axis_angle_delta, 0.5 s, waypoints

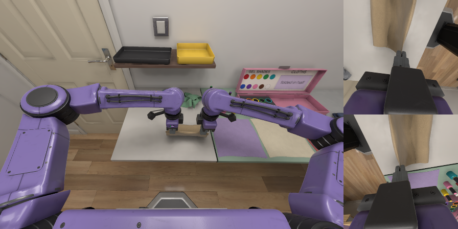R 426 -155 103, -1 0 -100, 100 -3 -1, 2. L 432 -4 103, -1 0 -100, -100 3 1, 2. Base. Head 0 50. Camera 127 0 590, 64 0 -77, 0 -100 0

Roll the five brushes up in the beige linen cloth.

right position: 5.4 -0.2 1.3; rotation: 0.02 1.00 -0.01 1.7; gripper: 0.2
left position: 5.4 -0.1 1.2; rotation: 0.05 1.00 0.07 1.4; gripper: 0.0
base: 0.0 0.0 0.0
